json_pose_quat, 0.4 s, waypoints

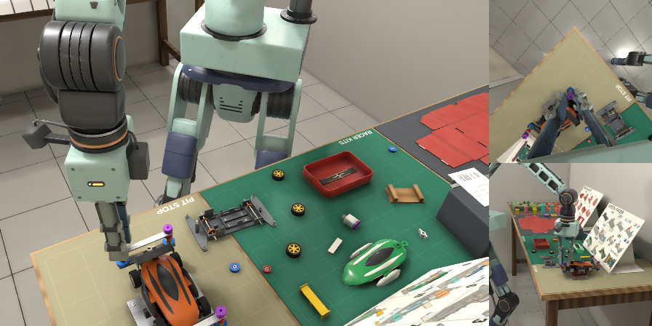R 597 -26 94, 0 0 -100, -96 -28 0, 20. Base. Camera 951 201 576, -76 -12 -64, -21 97 6
{"arm": {"position": [0.597, -0.026, 0.094], "rotation": [0.000, 0.801, -0.599, 0.001], "gripper": 0.020}, "base": [0.000, 0.000, 0.000]}

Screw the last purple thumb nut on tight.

{"arm": {"position": [0.595, -0.029, 0.094], "rotation": [0.001, 0.921, -0.390, 0.002], "gripper": 0.017}, "base": [-0.001, 0.000, 0.000]}
